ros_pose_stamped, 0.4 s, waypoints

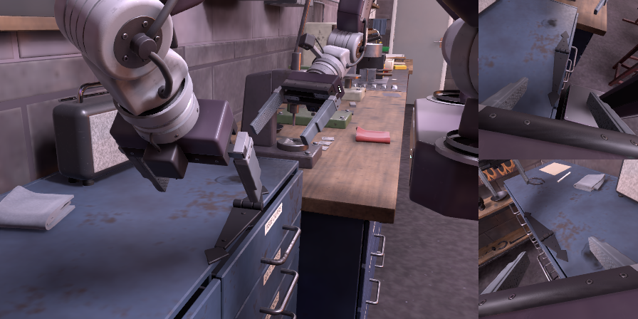R 386 -47 107, 32 75 -57, 92 -40 0, 110. L 389 287 112, 4 -69 -72, -100 -6 0, 110. Camera 174 762 300, 33 -90 -29, -94 -35 1
right_pose: {position: {x: 0.3865, y: -0.0475, z: 0.1071}, orientation: {x: -0.741, y: -0.487, z: -0.385, w: 0.254}}
right_gripper: {position: 0.1098}
left_pose: {position: {x: 0.3895, y: 0.2869, z: 0.1124}, orientation: {x: 0.675, y: -0.635, z: 0.272, w: 0.258}}
left_gripper: {position: 0.1096}

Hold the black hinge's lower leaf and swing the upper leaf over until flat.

right_pose: {position: {x: 0.3865, y: -0.0488, z: 0.1071}, orientation: {x: -0.741, y: -0.487, z: -0.385, w: 0.254}}
right_gripper: {position: 0.1100}
left_pose: {position: {x: 0.3905, y: 0.2855, z: 0.1121}, orientation: {x: 0.675, y: -0.635, z: 0.273, w: 0.258}}
left_gripper: {position: 0.1100}
